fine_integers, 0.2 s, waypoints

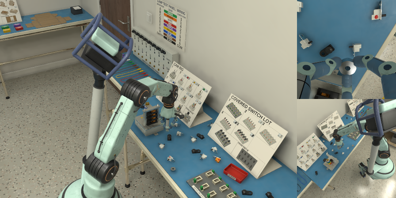R 321 367 143, -1 -1 -100, -96 -29 1, 22, tips 0 -17 146, 18 10 146, -16 10 146. Base. Camera 88 -1042 1284, 7 83 -55, 100 -9 -1
32123,36699,14324,25125,-18707,-8,2185,0,-1746,14646,1807,1016,14603,-1566,1000,14616,0,0,0

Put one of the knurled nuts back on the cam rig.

31117,41614,16516,26132,-17403,-57,674,0,-705,14196,638,369,14040,-321,292,13967,-5,4,0
